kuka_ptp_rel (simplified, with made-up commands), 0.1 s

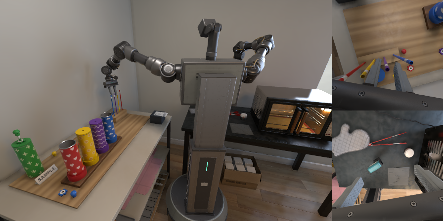R joints 126 38 -130 87 -76 29 133, 564 -385 1185, 0 0 -100, 0 -100 0, 110. L joints -40 123 -20 66 -53 58 132, 306 732 1092, -21 -23 -95, -75 66 1, 28. Torso joints 843. Base. Camera -940 254 1532, 90 2 -43, 2 -100 0

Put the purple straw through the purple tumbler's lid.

R: PTP_REL {A1 0.03, A2 0.01, A3 0.03, A4 0.09, A5 -0.02, A6 -0.02, A7 0.08}
L: PTP_REL {A1 -0.44, A2 -0.38, A3 0.44, A4 0.04, A5 0.25, A6 -0.45, A7 0.22}
